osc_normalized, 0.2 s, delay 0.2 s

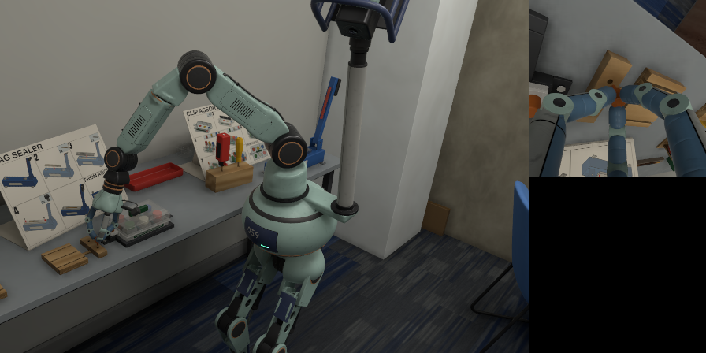R 490 -283 59, 36 0 -93, 93 0 36, 8, tips 0 -11 145, 10 5 146, -13 7 146. Base. Camera 1166 918 920, -69 -58 -43, -67 74 8

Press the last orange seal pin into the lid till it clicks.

[-0.103, 0.049, 0.159, 0.000, 0.015, 0.004, 0.73, 0.000, 0.014, -0.014, -0.016, -0.008, -0.019, 0.016, -0.009, -0.022, 0.000, 0.000, 0.000]
